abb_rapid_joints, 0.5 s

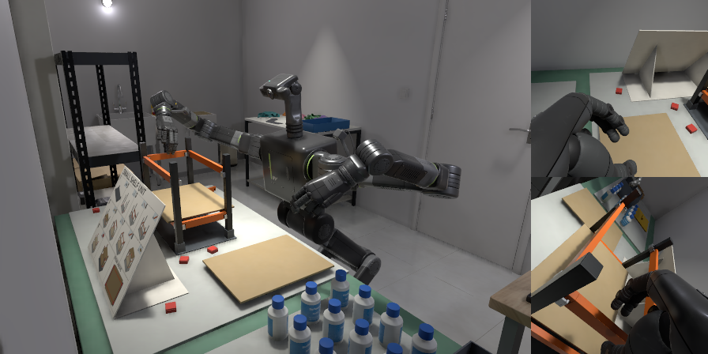R joints 113 72 -73 95 -49 89 122, 422 -309 274, 23 10 -97, 0 99 10, 39, tips 15 20 124, 24 74 125, 6 74 126, -10 40 66, -21 39 59. L joints 93 119 -61 124 -50 63 -154, 297 373 241, 7 -64 -77, -99 -11 0, 29, tips 15 -25 125, 24 -69 126, 7 -69 125, -10 -40 66, -21 -39 60. Torso joints 219. Base. Camera 867 1055 598, -53 -79 -30, -83 55 0
T_ROB_R: MoveAbsJ [112.9,72.1,-73.1,95.1,-49.3,88.9,121.8], vmax, fine, tool0;
T_ROB_R: g_MoveTo 38.9;
T_ROB_R: Set_thumb [14.7,19.8,124.3];
T_ROB_R: Set_index [23.8,73.5,125.5];
T_ROB_R: Set_middle [5.9,73.9,125.6];
T_ROB_R: Set_ring [-9.7,40.2,65.9];
T_ROB_R: Set_little [-21.5,39.2,59.2];
T_ROB_L: MoveAbsJ [92.9,119.5,-61.3,123.9,-50.0,62.9,-153.9], vmax, fine, tool0;
T_ROB_L: g_MoveTo 29.4;
T_ROB_L: Set_thumb [14.9,-24.5,124.7];
T_ROB_L: Set_index [23.7,-69.1,125.8];
T_ROB_L: Set_middle [6.6,-68.7,125.2];
T_ROB_L: Set_ring [-9.9,-39.8,65.8];
T_ROB_L: Set_little [-21.3,-39.0,59.6];
Set_torso [219.4];
Set_base [0.0,0.0,0.0];

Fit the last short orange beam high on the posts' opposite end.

T_ROB_R: MoveAbsJ [111.3,77.7,-70.3,87.8,-42.7,94.7,113.3], vmax, fine, tool0;
T_ROB_R: g_MoveTo 38.8;
T_ROB_R: Set_thumb [14.7,19.9,124.3];
T_ROB_R: Set_index [23.8,73.0,125.5];
T_ROB_R: Set_middle [5.8,73.3,125.6];
T_ROB_R: Set_ring [-9.7,40.6,66.4];
T_ROB_R: Set_little [-21.1,38.4,58.4];
T_ROB_L: Set_thumb [14.8,-24.4,124.7];
T_ROB_L: Set_index [23.7,-68.6,125.8];
T_ROB_L: Set_ring [-9.7,-39.9,65.6];
T_ROB_L: Set_little [-21.0,-39.0,59.5];
Set_base [-0.1,0.0,0.0];
